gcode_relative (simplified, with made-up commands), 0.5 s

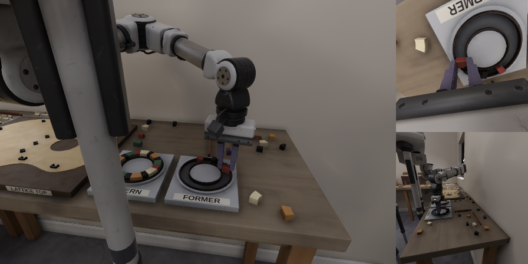R 262 -394 921, 0 0 -100, 41 91 0, 20. Base. Camera -157 -253 1220, 89 -14 -44, -14 -99 2

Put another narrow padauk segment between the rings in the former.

G91 G1 X-3.1 Y-0.9 Z-5.9 A0.1 B-0.3 C-0.8 S0.0
